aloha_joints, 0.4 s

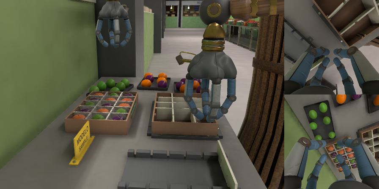R joints 48 78 -111 97 75 -71 -36, 666 -247 1079, 0 0 -100, 0 100 0, 56, tips 0 -38 179, 38 0 179, 0 38 179, -38 0 179. L joints 82 47 -115 104 42 -82 109, 508 335 927, 0 0 -100, -29 -96 0, 25, tips 0 23 179, 22 0 179, 0 -22 179, -22 0 178. Torso joints 637. Camera 891 965 1195, -27 -92 -28, -96 28 0
[1.438, 0.819, -2.011, 1.822, 0.731, -1.439, 1.898, 0.13, 0.000, 0.023, 0.179, 0.022, 0.000, 0.179, 0.000, -0.022, 0.179, -0.022, 0.000, 0.178, 0.834, 1.364, -1.939, 1.692, 1.307, -1.238, -0.628, 0.29, 0.000, -0.038, 0.179, 0.038, 0.000, 0.179, 0.000, 0.038, 0.179, -0.038, 0.000, 0.179, 0.637]

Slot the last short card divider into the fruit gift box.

[1.540, 0.799, -1.942, 1.766, 0.736, -1.446, 2.007, 0.14, 0.000, 0.024, 0.179, 0.022, 0.000, 0.179, 0.000, -0.022, 0.179, -0.023, 0.000, 0.178, 0.833, 1.365, -1.939, 1.692, 1.307, -1.239, -0.628, 0.29, 0.000, -0.037, 0.179, 0.038, 0.000, 0.179, 0.000, 0.038, 0.179, -0.038, 0.000, 0.179, 0.637]
